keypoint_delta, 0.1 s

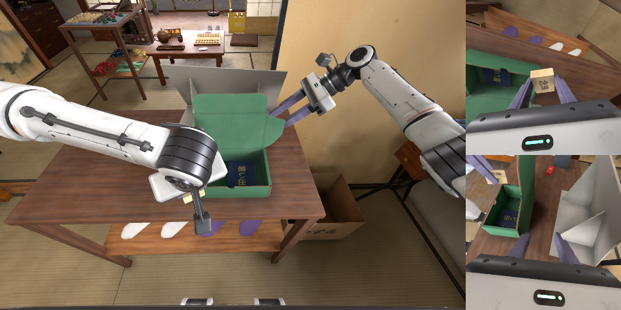R 137 386 469, -70 71 0, 0 0 100, 60. L -108 416 239, -20 91 35, -89 -2 -46, 54. Base. Head 0 50. Camera 1279, 0 77 64, 100 0 0

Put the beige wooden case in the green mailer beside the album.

R500501500500501500500501500 L518497528517500525515497500 B500500500 E499500
